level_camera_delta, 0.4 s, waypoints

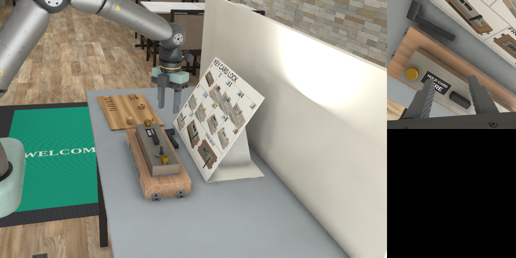R -47 489 1190, -1 100 0, 84 0 -55, 47. Base. Camera 656, 3 43 90, 100 -6 0

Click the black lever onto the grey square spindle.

R498517601500417500500 B500499500
